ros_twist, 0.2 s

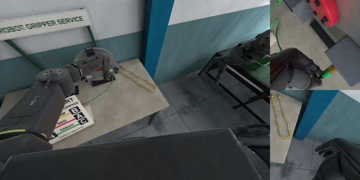R 356 -390 383, -28 15 -95, 94 -15 -30, 81, tips 13 -10 103, 18 89 104, 3 90 105, -11 90 102, -24 88 86. L 637 127 127, 24 -52 -82, 25 -78 57, 1, tips 9 -31 105, 21 -45 106, 5 -46 107, -8 -34 53, -18 -33 48. Base. Camera 116 -9 702, 53 -6 -84, -12 -99 0

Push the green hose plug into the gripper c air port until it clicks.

right_twist: {linear: {x: 0.005, y: 0.000, z: -0.001}, angular: {x: 0.00, y: 0.00, z: 0.00}}
right_gripper: {position: 0.081}
right_thumb: {thumb_x: 0.000, thumb_y: 0.000, thumb_z: 0.000}
right_index: {index_x: 0.000, index_y: 0.000, index_z: 0.000}
right_middle: {middle_x: 0.000, middle_y: 0.000, middle_z: 0.000}
right_ring: {ring_x: 0.000, ring_y: 0.000, ring_z: 0.000}
right_little: {little_x: 0.000, little_y: 0.000, little_z: 0.000}
left_twist: {linear: {x: 0.010, y: -0.004, z: -0.003}, angular: {x: 0.00, y: 0.00, z: 0.00}}
left_gripper: {position: 0.000}
left_thumb: {thumb_x: 0.000, thumb_y: 0.000, thumb_z: 0.000}
left_index: {index_x: 0.000, index_y: 0.000, index_z: 0.000}
left_middle: {middle_x: 0.000, middle_y: 0.000, middle_z: 0.000}
left_ring: {ring_x: 0.000, ring_y: -0.001, ring_z: -0.007}
left_little: {little_x: 0.000, little_y: 0.000, little_z: 0.000}
cmd_vel: {linear: {x: 0.000, y: 0.000}, angular: {z: 0.00}}
